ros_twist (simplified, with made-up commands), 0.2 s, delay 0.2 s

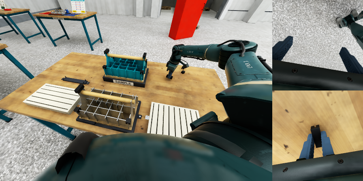R 505 -531 32, 0 0 -100, -49 87 0, 17. L 300 420 263, 0 0 -100, -63 -78 0, 110. Base. Head -26 48. Camera 100 -35 506, 60 -30 -74, -44 -90 0

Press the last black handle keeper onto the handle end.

right_twist: {linear: {x: -0.072, y: 0.174, z: 0.106}, angular: {x: 0.00, y: 0.00, z: -0.54}}
right_gripper: {position: 0.000}
left_twist: {linear: {x: 0.000, y: 0.000, z: 0.000}, angular: {x: 0.00, y: 0.00, z: 0.00}}
left_gripper: {position: 0.110}
cmd_vel: {linear: {x: 0.000, y: 0.000}, angular: {z: 0.00}}
head: {pan: 0.00, tilt: 0.00}
